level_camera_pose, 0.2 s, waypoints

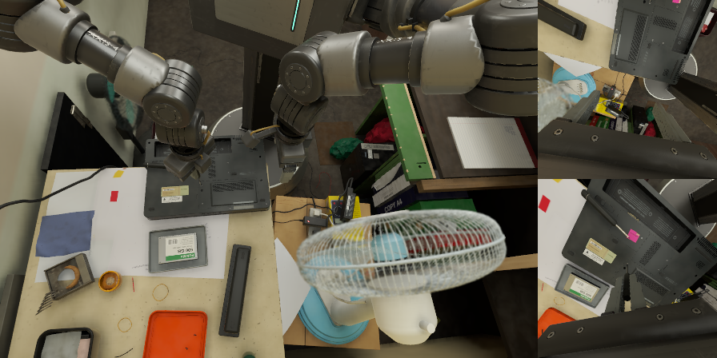R -113 671 284, 0 100 0, 58 0 82, 10. L 91 601 295, 0 100 0, -11 0 99, 92. Base. Camera 1529, 9 92 37, 99 -10 0
R472668321500600500558500582010 L523650324500600500489500599092 B500500500

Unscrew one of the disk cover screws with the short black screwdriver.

R471669321500600500537500593000 L523651324499600501489499599092 B501500500
